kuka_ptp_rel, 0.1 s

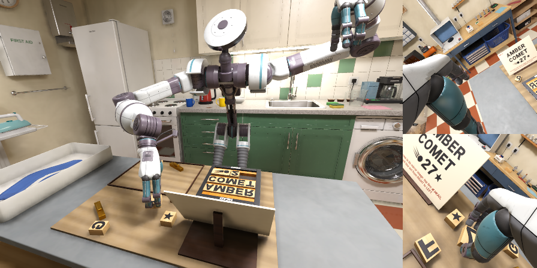R joints 98 41 -82 95 54 -54 38, 834 -102 892, 4 2 -100, 92 39 4, 40, tips 21 28 153, 30 87 155, 6 88 154. L joints 41 105 18 118 101 -80 32, 535 450 1347, 0 0 -100, -100 0 0, 119, tips 21 14 152, 30 -130 154, 6 -130 154. Torso joints 449. Base. Camera 1287 231 1288, -90 -31 -32, -31 95 -5

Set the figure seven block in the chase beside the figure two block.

R: PTP_REL {A1 -0.24, A2 -0.27, A3 0.20, A4 1.82, A5 -1.78, A6 -1.79, A7 3.03}
R: GRIP(25.0)
L: PTP_REL {A1 0.11, A2 -0.08, A3 -0.03, A4 0.03, A5 -0.02, A6 -0.09, A7 0.00}
